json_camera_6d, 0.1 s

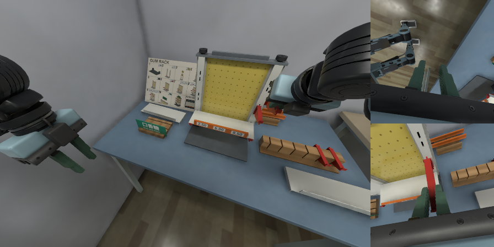R 268 -55 360, 21 10 97, 94 27 -23, 13. L -252 94 307, 21 76 61, 22 -65 73, 28. Base. Head 0 43. Camera 521, 0 -73 -69
{"right": {"position": [0.268, -0.055, 0.360], "rotation": [0.281, -0.959, 0.034, 0.937, 0.266, -0.228], "gripper": 0.013}, "left": {"position": [-0.252, 0.094, 0.307], "rotation": [-0.952, 0.023, 0.306, 0.220, -0.645, 0.732], "gripper": 0.028}, "base": [0.000, 0.000, 0.000], "head": [-0.001, 0.758]}

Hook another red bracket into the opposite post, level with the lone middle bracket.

{"right": {"position": [0.214, -0.062, 0.369], "rotation": [0.281, -0.959, 0.034, 0.937, 0.266, -0.226], "gripper": 0.000}, "left": {"position": [-0.251, 0.094, 0.306], "rotation": [-0.952, 0.023, 0.306, 0.219, -0.646, 0.731], "gripper": 0.028}, "base": [0.000, 0.000, 0.000], "head": [-0.001, 0.759]}
